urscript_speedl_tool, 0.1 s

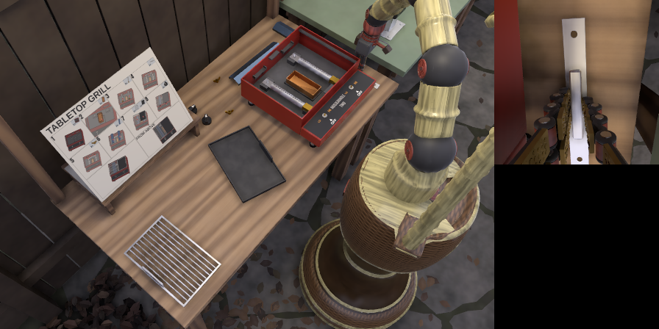R 443 1394 1234, -6 100 -7, 60 9 80, 14. Base. Camera 2218, 0 87 50, 100 0 0

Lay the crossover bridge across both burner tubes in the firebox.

speedl(in_tool([0.000, 0.000, 0.000, 0.00, 0.00, 0.00]), a=5)
rq_move(253)
set_base([0.000, 0.000, 0.00])
